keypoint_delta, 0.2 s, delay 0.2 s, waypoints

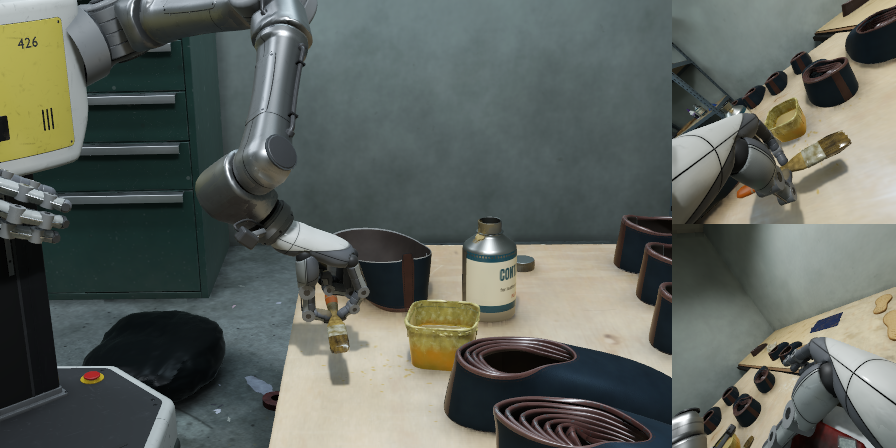R -335 346 1148, 88 35 31, 34 -3 -94, 104, tips 9 -10 133, 25 112 135, 7 113 135, -11 113 131. L -18 581 1327, 10 99 1, -98 10 -16, 0, tips 18 -38 122, 19 -61 123, 7 -48 69, -11 -45 61. Camera 644, -1 32 95, 100 3 0

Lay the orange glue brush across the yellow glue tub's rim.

R500500500500500500500500500 L519433500548495501555484495t500493497i501506497m500500499r500500500
